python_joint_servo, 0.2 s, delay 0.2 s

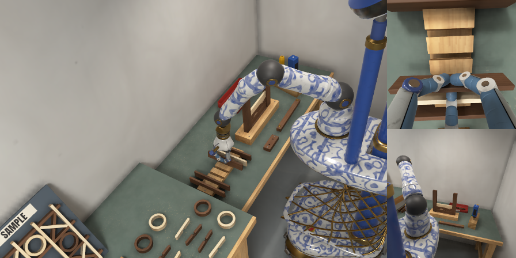R joints -46 50 -19 101 36 32 36, 463 276 53, 2 9 -100, 84 -53 -4, 7, tips 0 -11 145, 7 2 143, -14 8 147. Torso joints 536. Base. Camera -239 1207 1395, 49 -53 -69, -82 -55 -15
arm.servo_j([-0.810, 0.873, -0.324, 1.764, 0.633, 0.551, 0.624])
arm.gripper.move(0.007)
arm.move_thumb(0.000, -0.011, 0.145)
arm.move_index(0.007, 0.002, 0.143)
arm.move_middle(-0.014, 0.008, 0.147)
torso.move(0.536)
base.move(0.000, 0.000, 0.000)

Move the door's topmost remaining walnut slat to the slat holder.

arm.servo_j([-0.801, 0.887, -0.317, 1.767, 0.640, 0.533, 0.618])
arm.gripper.move(0.000)
arm.move_thumb(0.000, -0.008, 0.144)
arm.move_index(0.003, 0.004, 0.142)
arm.move_middle(-0.005, 0.001, 0.142)
